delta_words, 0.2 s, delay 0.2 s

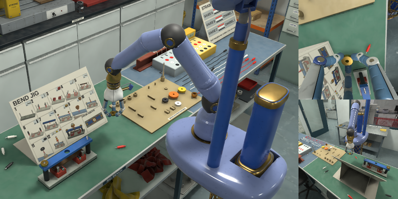R -109 1084 1412, 0 100 1, 6 1 -100, 23, tips 0 -21 146, 14 8 147, -19 11 146. Base. Camera 1218, 3 58 82, 100 -5 0

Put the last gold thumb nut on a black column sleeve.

R left 63 up 18 near 99 tipnear 1 ccw 32 close 15t500514494i482489489m517490491 B500500500
